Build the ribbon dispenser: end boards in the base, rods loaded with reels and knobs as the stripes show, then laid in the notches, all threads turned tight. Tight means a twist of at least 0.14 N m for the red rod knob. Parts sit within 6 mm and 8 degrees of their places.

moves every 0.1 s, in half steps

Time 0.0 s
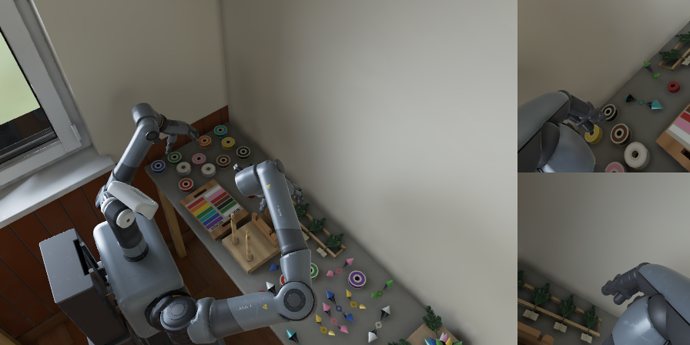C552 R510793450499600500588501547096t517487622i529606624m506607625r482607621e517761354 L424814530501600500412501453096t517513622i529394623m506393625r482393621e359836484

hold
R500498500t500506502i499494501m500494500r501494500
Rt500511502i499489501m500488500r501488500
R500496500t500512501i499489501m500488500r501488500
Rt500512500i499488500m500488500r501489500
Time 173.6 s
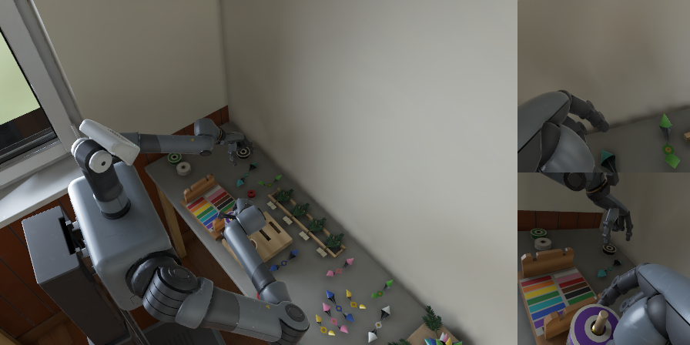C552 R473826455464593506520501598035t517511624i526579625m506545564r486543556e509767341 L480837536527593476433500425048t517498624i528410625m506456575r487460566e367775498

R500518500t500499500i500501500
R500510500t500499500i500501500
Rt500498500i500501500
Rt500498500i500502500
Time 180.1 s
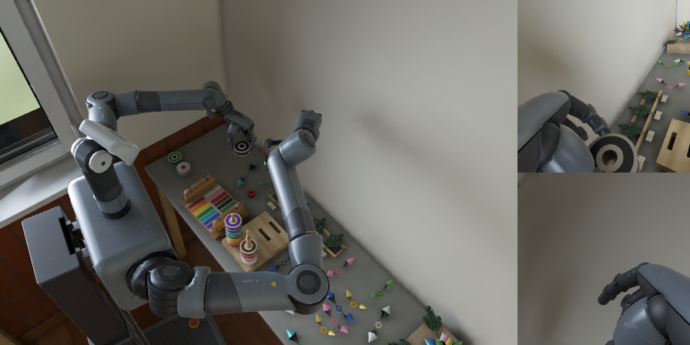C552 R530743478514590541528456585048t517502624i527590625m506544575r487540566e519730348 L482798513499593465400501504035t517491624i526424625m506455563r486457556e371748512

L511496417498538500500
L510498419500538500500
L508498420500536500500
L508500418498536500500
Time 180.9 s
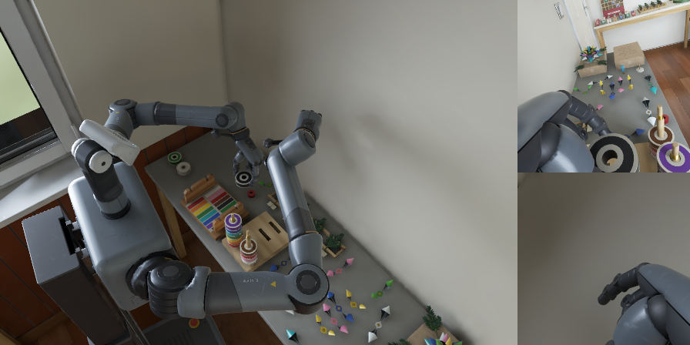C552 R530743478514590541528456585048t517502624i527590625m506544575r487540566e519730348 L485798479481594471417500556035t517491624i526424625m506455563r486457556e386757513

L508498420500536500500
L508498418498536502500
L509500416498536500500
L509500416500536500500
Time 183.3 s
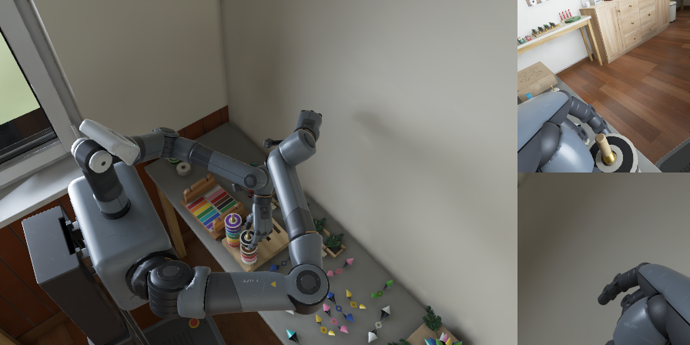C552 R530743478514590541528456585048t517502624i527590625m506544575r487540566e520730348 L488829437466593489468500595035t516491624i526424625m506455563r486457556e417775498

L498556500t503484499i498515497
L500542500502500500500t501495500i499505499
L500528500t500501500i500499500
L500514500t500501500i500499500
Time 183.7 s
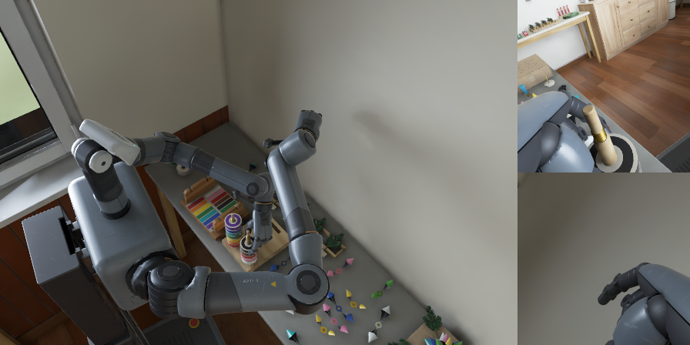C552 R530743478514590541528456585048t517502624i527590625m506544575r487540566e519730348 L488838437466593490468499595038t515493624i526422625m506455563r486457556e417778496

Lt500502500i500499500
L500498500t500502500i500498500
Lt501505500i501493500m500500502r500501502
Lt501507500i501489500m500500506r500501505
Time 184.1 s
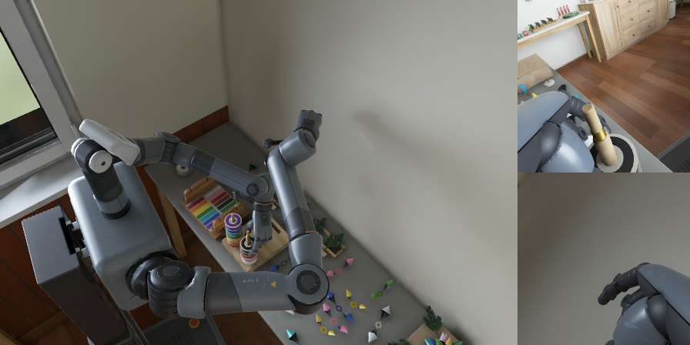C552 R530743478514590541528456585048t517502624i527590625m506544575r487540566e519730348 L488838437466594490468499595044t516497624i527417625m506455564r487458557e417778496

Lt501504500m500502507r500501505
Lt501500500m500501507r500501505
L500484500m500500506r500501505
L500458500t500498500r500501505
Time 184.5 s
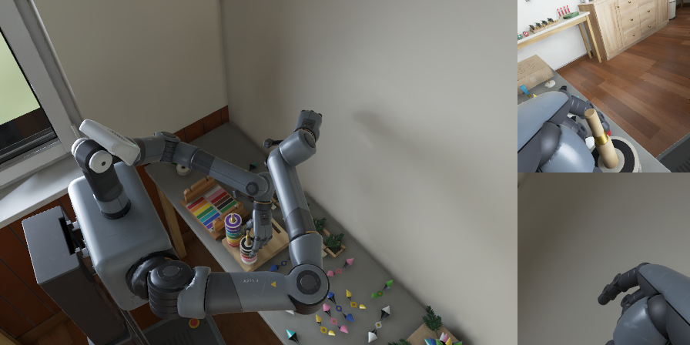C552 R530743478514590541528456585048t517502624i527590625m506544575r487540566e519730348 L488835437466594490468499595049t517498624i527410625m506456573r487459564e417778496

L500432500
L498410500m500500501
L498406502500502500500
L493416509500508500500
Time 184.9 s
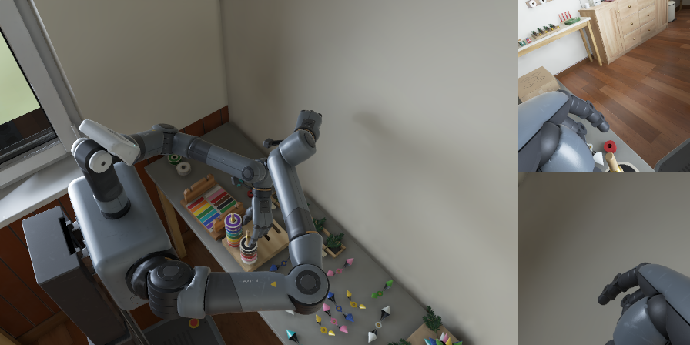C552 R530743478514590541528456585048t517502624i527590625m506544575r487540566e520730348 L488819437467594490468499595048t517498624i527410625m506456574r487460566e417773500

L485436520500516502500
L479460531498524502500
L472482540498530502500i500501500
L467494546500536502500t500495500i499506500
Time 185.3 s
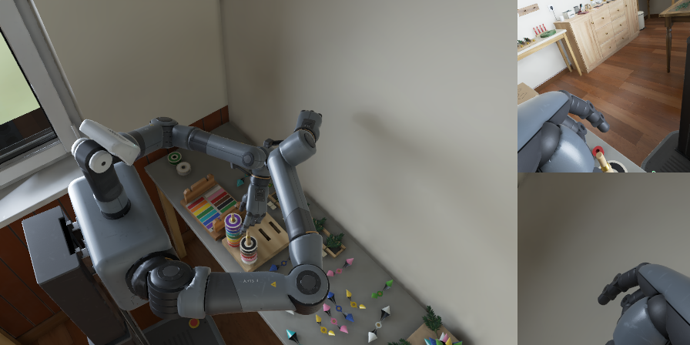C552 R530743478514590541528456585048t517502624i527590625m506544575r487540566e519730348 L482809445465594496488500599047t517498624i527411625m506456575r487460566e417768503

L466498549502538500500t500499500i500502500e498478514
L466500551500538500500t500497500i500504500
L464502549500538502500t500499500i500499500
L464500549502538502500t500499500
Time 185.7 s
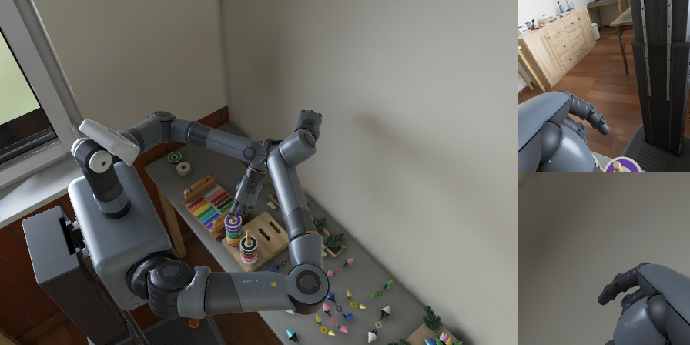C552 R530743478514590541528456585048t517502624i527590625m506544575r487540566e520730348 L475809455465594505514499599043t517495624i527414625m506456575r487460566e416764506

L464500549502538500500e495464519
L464500547500538500500e498446526
L464500547500536502500e498442524
L464500547502536502500e497446520
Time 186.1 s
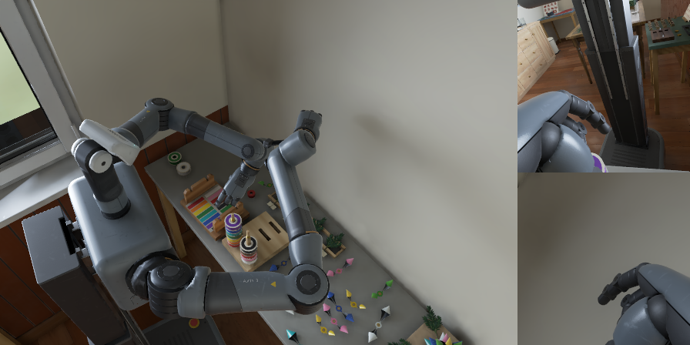C552 R530743478514590541528456585048t517502624i527590625m506544575r487540566e519730348 L466809468469594516545499589043t517495624i527413625m506456575r487460566e415754511

L464500549502538500500e495446517
L462500549500538500500e491444517
L462504549500538502500e490456513
L464510551500538502500e486466510
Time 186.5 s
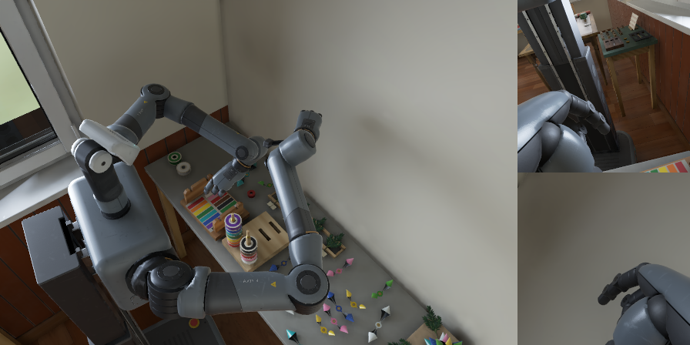C552 R530743478514590541528456585048t517502624i527590625m506544575r487540566e519730348 L459810479475593525569499573043t517495624i527413625m506456575r487460566e413743514

L464518551500538500500e485472508
L462526551502538500500e479484507
R500500500 L463532547502538500500e481490505
L463532547500536500500e483480505
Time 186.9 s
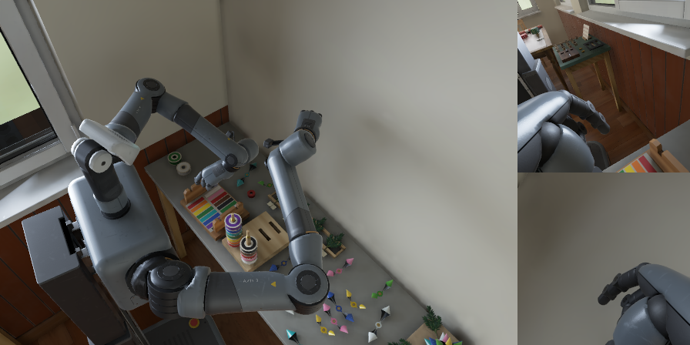C552 R530743478514590541528456585048t517502624i527590625m506544575r487540566e519730348 L451816491483593531587499550043t517495624i527413625m506456575r487460566e409739516

L464530549500536500500
L464530549502536500500
L462532549502538500500
L462532551500538500500
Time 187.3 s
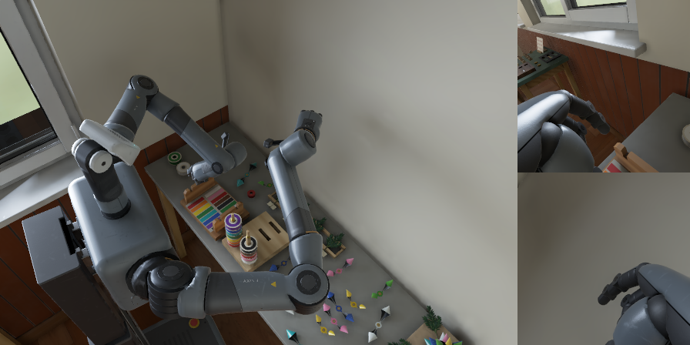C552 R530743478514590541528456585048t517502624i527590625m506544575r487540566e519730348 L443823502493593535597499523043t517495624i527413625m506456575r487460566e403737517

L462534551500538500500
L462534551500538500500
L462532551502538500500
L462532551502538500500
